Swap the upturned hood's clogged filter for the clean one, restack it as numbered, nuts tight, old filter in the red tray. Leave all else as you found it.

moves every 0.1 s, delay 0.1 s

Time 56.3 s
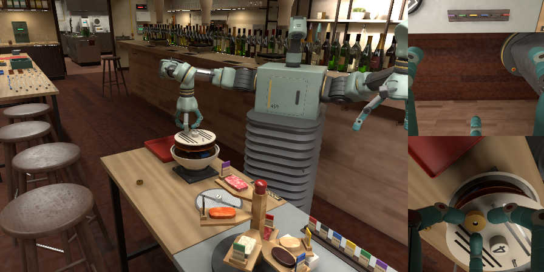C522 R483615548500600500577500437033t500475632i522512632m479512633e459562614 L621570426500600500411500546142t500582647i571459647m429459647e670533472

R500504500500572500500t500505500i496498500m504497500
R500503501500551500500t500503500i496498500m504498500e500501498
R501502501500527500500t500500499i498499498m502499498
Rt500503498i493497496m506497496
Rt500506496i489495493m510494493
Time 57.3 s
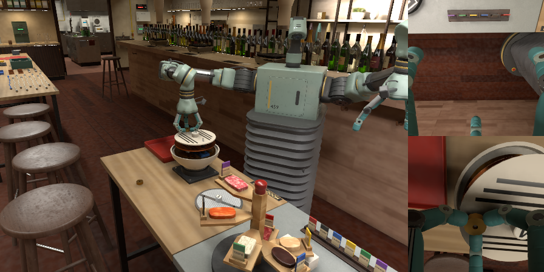C522 R483617548500600501523501403022t500480631i517509631m484509632e458563614 L621570426500600500411500546142t500582647i571459647m429459647e670533472

R501498501499426500500i492496495m508496495
R501498502500424500500t500506497i491495495m509495494
R501498502500423500500i491495494e501493498
R501498502500423500500
R501498501500424500500m510495494
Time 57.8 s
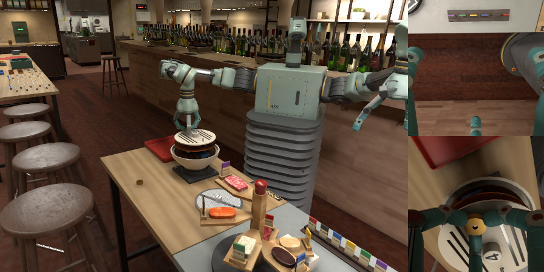C522 R483617549500600500597500475022t500480631i516509631m483509632e459562614 L621570426500600500411500546142t500582647i571459647m429459647e670533472

R501498502500424500500
R501498502500424500500
R500498502500423500500e501493500
R500498502500423500500
R500498502500423500500
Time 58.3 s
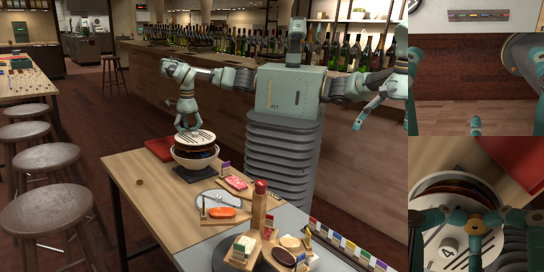C522 R483617549500600500564500577022t500480631i516509631m483508632e459560615 L621570426500600500411500546142t500582647i571459647m429459647e670533472

R500498501500424500500
R500498501500424500500
R500498501500424500500
R500498501500424500500e501493498
R500498501500424500500
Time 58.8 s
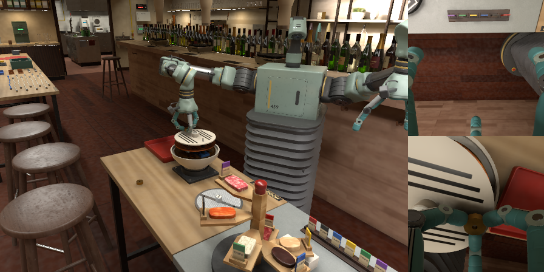C522 R483617549500600500459500591022t500480632i516509631m483508632e459559615 L621570426500600500411500546142t500582647i571459647m429459647e670533472

R500498501500423500500
R500498501500423500500
R500498501500423500500e501492497
R500498501500424500500t500507496i492495495
R501498501500424500500
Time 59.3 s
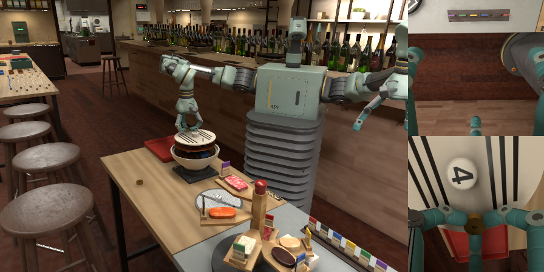C522 R483617548500600500400500501022t500480632i516509631m484508632e460556615 L621570425500600500411500546142t500582647i571459647m429459647e670533472

R501498501500424500500
R501498501500424500500
R501498501500428500500e501492497
R501498501499448500500
hold
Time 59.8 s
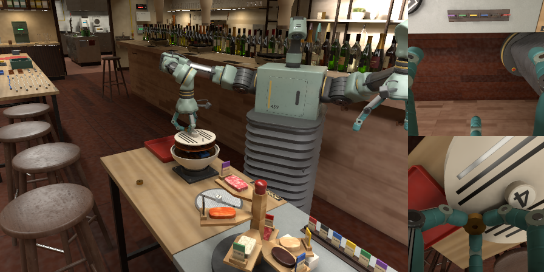C522 R483617548500600501453500412022t500480632i516509631m484509632e460554615 L621570425500600500411500546142t500582647i571459647m429459647e670533472

R500499501
R500499501500498500500t500505497i493495495m508496495
Rt500506496i491495494m509495493
hold
R500498501t500505497i493496496m507496495
Rt500502499i498499499m503499499
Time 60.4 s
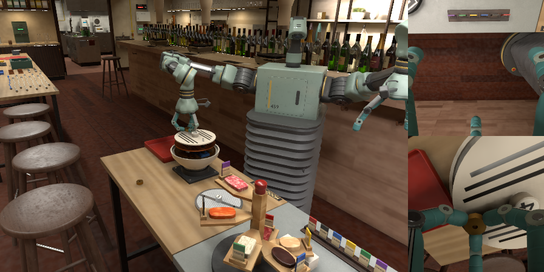C522 R483617548500600500466500406022t500480631i517509631m484509631e460553615 L621570426500600500411500546142t500582647i571459647m429459647e670533472

R500496501500504500500t500499500i501500500m499500500
R500495501500525500500t500498500i502501500m498501500
R500494501500549500500t500496500i503501500m497502500
R500495502500568500500i502502500m497502500
R500497502500574500500
R500498502500576500500i502502500m498501500e499504500
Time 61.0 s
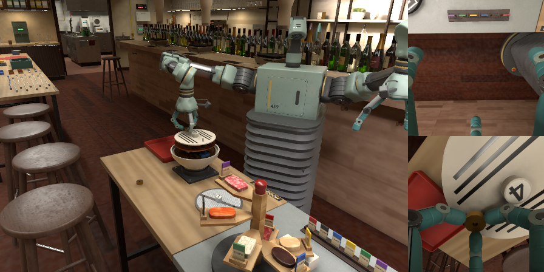C522 R483615548500600500429500430029t500476632i520510632m481511632e460554615 L621570426500600500411500546142t500582647i571459647m429459647e670533472

R500499502500576500500m498501500
R501498502500576500500t500499501
R501499502500576500500i501501501m499501501
R501499502500576500500e499503499
R501499501500577501500
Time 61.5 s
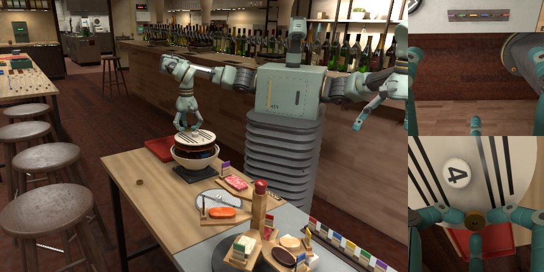C522 R483615549500600500406500533033t500475632i522512632m479512632e460556615 L621570426500600500411500546142t500582647i571459647m429459647e670533472

R502499501500577501500
R502499501500576500500
R502498501500576500500
R502498501500576500500e499502498
R502499501500576500500
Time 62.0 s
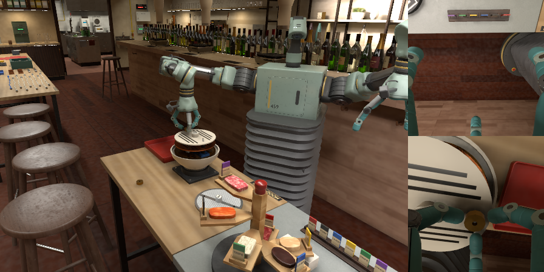C522 R483615549500600500489500599034t500475633i522512633m478513633e459558615 L621570426500600500411500546142t500582647i571459647m429459647e670533472

R502499501500576500500
R501499500500576500500
R501499500500577500500
R501499500500577500500e499502497
R501499500500577500500
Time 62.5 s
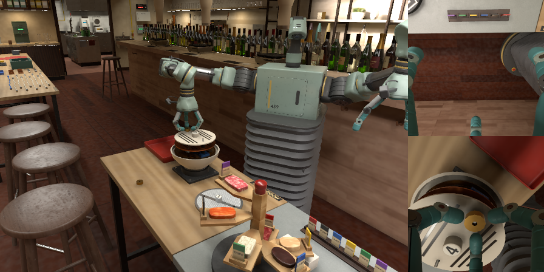C522 R483615549500600500585500552034t500475633i522512633m478513633e459560615 L621570426500600500411500546142t500582647i571459647m429459647e670533472

R501498500500576500500
R501499500500576500500
R500499500500576500500
R500500500500576500500t500505500i496498500m504498500e499504497
R500502500500576500500t500506500i495498500m505497500
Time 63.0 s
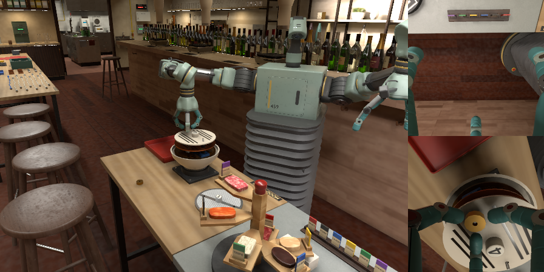C522 R483615548500600500584500446034t500475633i522512633m478513633e459562614 L621570426500600500411500546142t500582647i571459647m429459647e670533472

R500503500500572500500i495498500
R500503501500552500500t500504500i496498500m504498500
Rt500500499i498498498m502499498
R501500501500509500500t500503497i494496495m506496495
Rt500506495i490494492m510493492
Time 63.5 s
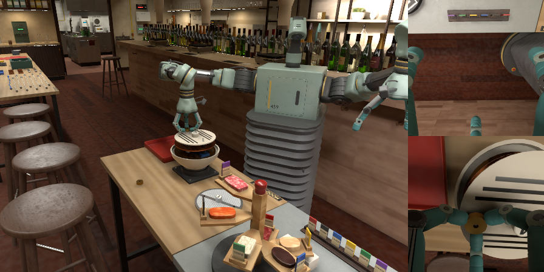C522 R483617548500600500510500401024t500480633i517510633m483510633e458564614 L621570426500600500411500546142t500582647i571459647m429459647e670533472

Rt500505496i491496494m508494494
R501498501500496500500t500503498i494497497m506496497
R501498501500475500500m505496497
R502498501500451500500e500494499
R502498501500432500500
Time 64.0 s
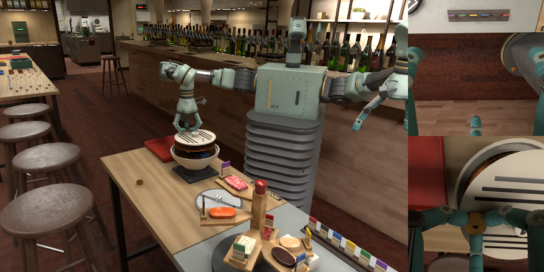C522 R483617548500600500516500401022t500480631i516510631m484509632e458564614 L621570426500600500411500546142t500582647i571459647m429459647e670533472

R502498502500426500500
R501498502500424500500t500505498i494495496m507496496
R501498502500424500500t500506497i493494495m509496495
R501498502500423500500i492494494m510495494e501492499
R501498502499424500500i492493494
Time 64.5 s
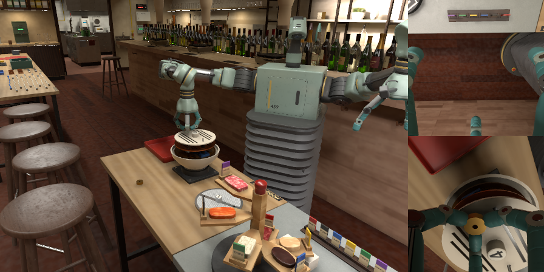C522 R483617548500600501593500465022t500480631i515510631m483509632e459562614 L621570425500600500411500546142t500582647i571459647m429459647e670533472

R500498502500424500500
R500498502500424500500
R500498502500423500500
R500498502500423500500
R499498502500424500500e501494499
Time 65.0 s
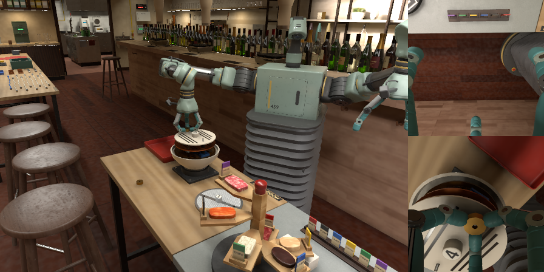C522 R483617549500600501572500569022t500480631i515510631m484509632e459560614 L621570426500600500411500546142t500582647i571459647m429459647e670533472

R499498502500424500500
R499498501500424500500
R500498501500423500500
R500498501500423500500e501492498
R500498500500424500500
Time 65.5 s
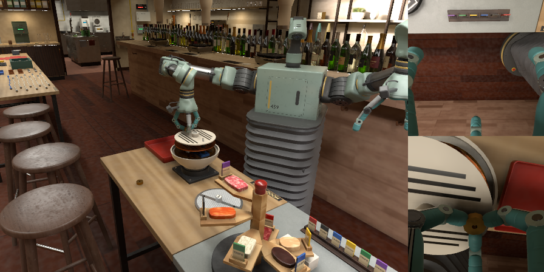C522 R483617549499600500469499595022t500480631i515510631m483508631e459558615 L621570426500600500411500546142t500582647i571459647m429459647e670533472

R500498500500424500500
R500498500500424499500
R500498500500423500500
R501498500500423500500t500507496i493493494
R501498500500424500500e501492497
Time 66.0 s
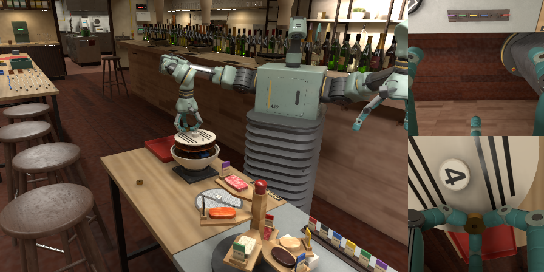C522 R483617549500600500401500513022t500480631i516509632m484508631e460556615 L621570426500600500411500546142t500582647i571459647m429459647e670533472

R501498500500424500500
R501498500500424500500
R502498500500427500500
R502498501500448500500
R501498501
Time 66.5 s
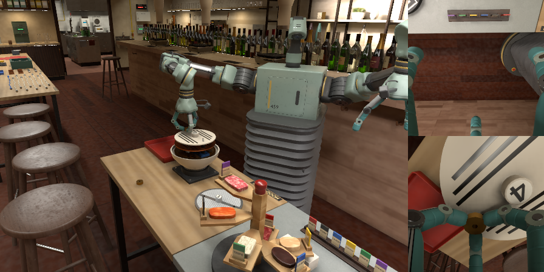C522 R483617548500600500445500417022t500480631i516509632m484509631e460554615 L621570426500600500411500546142t500582647i571459647m429459647e670533472

Rt500506497i494494495m507496496
Rt500504498i496495497m505497497
hold
Rt500503498i497496497m504498497
R501497501t500501499i499499499m501499499
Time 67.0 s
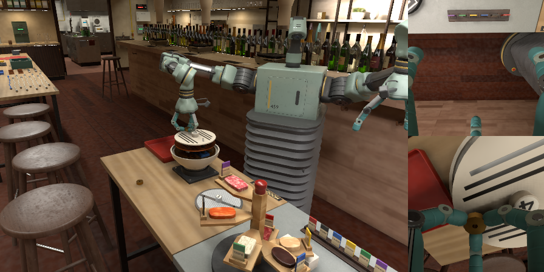C522 R483617548500600500466500406022t500480632i517509632m484509632e460554615 L621570426500600500411500546142t500582647i571459647m429459647e670533472

R501496501500504500500t500499500i500501500m499500500
R501495501500524500500t500498500i501501500m498501500e501495497
R500495501500548500500t500497500i503502500m498501500
R500496502500567500500t500497500m498501500
R500497502500574500500t500497500m498501500
R500498502500576500500t500499500i502501500m497502500
